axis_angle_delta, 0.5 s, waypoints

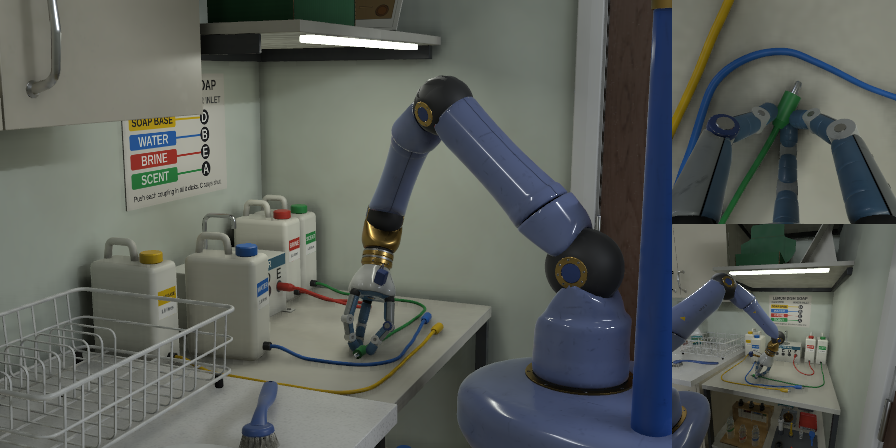R 473 -111 898, -2 45 -89, 100 4 0, 11, tips 0 -16 149, 7 11 147, -7 10 146. Camera -163 1237 1389, 45 -88 -17, -89 -45 -1

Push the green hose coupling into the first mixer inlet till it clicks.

position: 0.3 0.1 1.6; rotation: 0.19 0.03 -0.98 1.3; gripper: 1.3; thumb: 0.0 3.2 -2.1; index: -1.1 -2.3 -1.3; middle: 0.9 -2.3 -1.2
